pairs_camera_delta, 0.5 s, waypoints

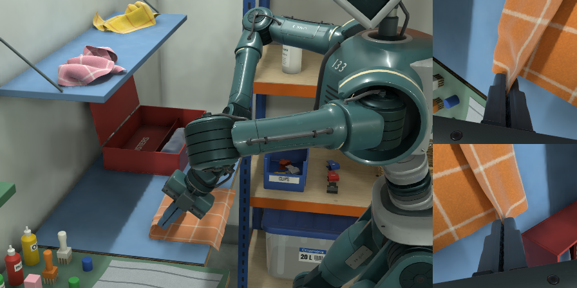R -63 77 1609, -54 68 49, -81 -57 -11, 2. L -120 181 1389, -60 71 37, 79 61 11, 2. Base. Camera 799, 0 -91 -42

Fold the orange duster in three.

R: position x=+22 y=+22 z=+6 rotation rx=+0.6 ry=-2.1 rz=+4.6 grip=-2 | L: position x=+16 y=+17 z=+6 rotation rx=+1.2 ry=-2.3 rz=+4.9 grip=-2 | base forward=+0 left=+0 turn_left=+0.0
